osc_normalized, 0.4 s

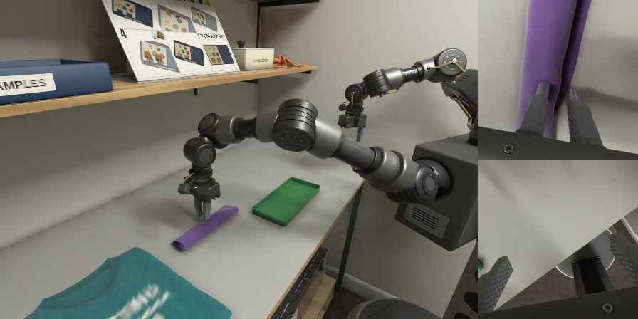R 449 88 155, 0 0 -100, 0 -100 0, 110. L 368 767 41, 0 0 -100, 90 43 0, 22. Camera -308 971 527, 83 -40 -39, -43 -90 1

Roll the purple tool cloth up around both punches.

[0.000, 0.001, 0.000, 0.000, 0.000, 0.000, -1.00, -0.320, -0.154, 0.053, 0.000, 0.000, 0.000, 0.54]
